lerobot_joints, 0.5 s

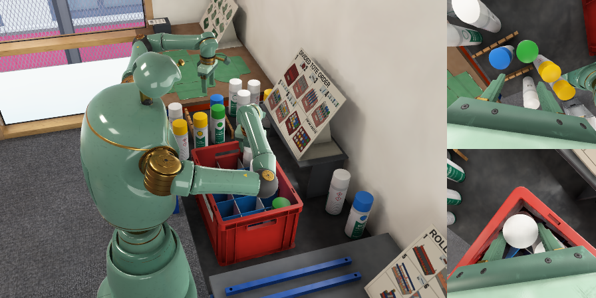R joints 86 17 -75 104 107 -112 -112, 477 8 216, 16 18 -97, 78 -63 1, 63. L joints 129 77 -108 114 -121 120 -46, 420 397 298, 0 0 -100, -66 -75 0, 66. Torso joints 269. Base. Camera -37 -1133 1264, 25 73 -64, 95 -32 1
{"right_j1.pos": 85.7, "right_j2.pos": 16.9, "right_j3.pos": -74.9, "right_j4.pos": 103.7, "right_j5.pos": 107.5, "right_j6.pos": -112.4, "right_j7.pos": -111.8, "right_grip.pos": 57, "left_j1.pos": 129.1, "left_j2.pos": 77.5, "left_j3.pos": -107.5, "left_j4.pos": 113.8, "left_j5.pos": -121.3, "left_j6.pos": 120.2, "left_j7.pos": -46.5, "left_grip.pos": 60, "t1.pos": 269.4, "forward.pos": 0.0, "left.pos": 0.0, "turn_left.pos": 0.0}

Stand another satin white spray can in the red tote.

{"right_j1.pos": 83.5, "right_j2.pos": 17.0, "right_j3.pos": -75.4, "right_j4.pos": 103.5, "right_j5.pos": 104.7, "right_j6.pos": -111.1, "right_j7.pos": -113.0, "right_grip.pos": 48, "left_j1.pos": 129.1, "left_j2.pos": 77.4, "left_j3.pos": -107.5, "left_j4.pos": 113.7, "left_j5.pos": -121.3, "left_j6.pos": 120.2, "left_j7.pos": -46.5, "left_grip.pos": 60, "t1.pos": 269.4, "forward.pos": 0.2, "left.pos": 0.0, "turn_left.pos": 0.0}
